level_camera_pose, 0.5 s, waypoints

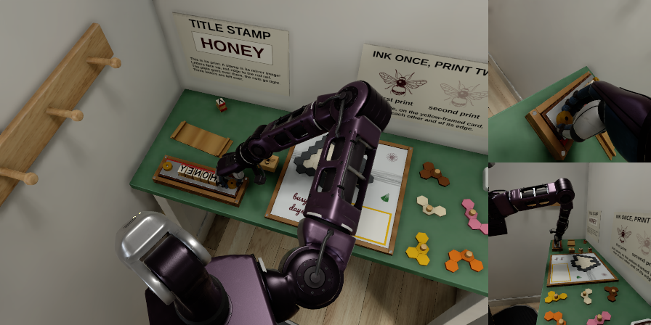R -129 938 542, 0 100 0, -100 0 8, 19, tips 13 23 105, 21 55 106, 5 55 106, -8 34 49, -18 34 45. Base. Camera 980, -9 84 54, 99 10 0
R468734385500600500400500508019t500500500i500500500m500500500r500500500l500500500 B500500500

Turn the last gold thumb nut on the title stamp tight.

R468734385500600500406500535004t501507498i499497499m500495499l500501500
